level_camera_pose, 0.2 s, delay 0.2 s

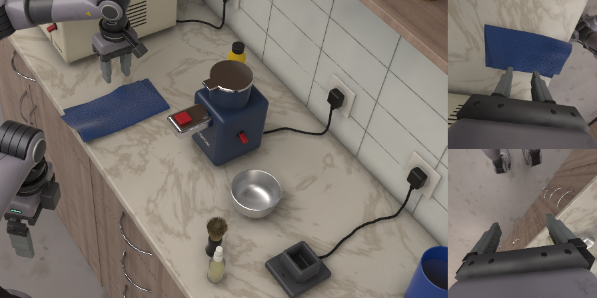R -232 987 650, 0 100 0, 19 0 98, 94. L -161 1160 1212, -1 100 0, -82 -1 -57, 39. Camera 1277, 7 76 65, 100 -9 0
R442747413500600500519500598094 L460790553499600500418499443039

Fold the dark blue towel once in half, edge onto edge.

L467801561498600500421499439042
